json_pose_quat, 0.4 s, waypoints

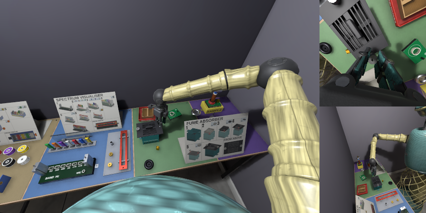R 648 53 162, 0 -1 -100, 84 -54 1, 22. Base. Head 6 46. Camera 130 10 849, 69 7 -72, 10 -99 0
{"arm": {"position": [0.648, 0.053, 0.162], "rotation": [0.004, 0.876, 0.481, 0.000], "gripper": 0.022}, "base": [0.000, 0.000, 0.000], "head": [0.101, 0.800]}

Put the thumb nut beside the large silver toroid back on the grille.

{"arm": {"position": [0.644, 0.059, 0.152], "rotation": [0.000, 0.871, 0.492, 0.002], "gripper": 0.000}, "head": [0.103, 0.801]}
